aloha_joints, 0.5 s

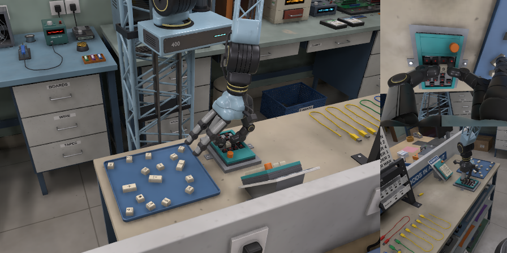R joints -12 41 -26 119 28 25 64, 608 -118 40, -1 -9 -100, -14 -99 9, 14, tips 0 -20 158, 30 119 161, 0 18 160, -30 120 161. Torso joints 563. Camera 1317 -691 686, -71 44 -55, 52 86 1
[-0.204, 0.711, -0.452, 2.082, 0.483, 0.444, 1.117, 0.10, 0.000, -0.020, 0.158, 0.030, 0.119, 0.161, 0.000, 0.018, 0.160, -0.030, 0.120, 0.161, 0.563]

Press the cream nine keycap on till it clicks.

[-0.205, 0.699, -0.461, 2.083, 0.475, 0.455, 1.117, 0.10, 0.000, -0.020, 0.158, 0.030, 0.124, 0.158, 0.000, 0.017, 0.160, -0.030, 0.125, 0.157, 0.563]
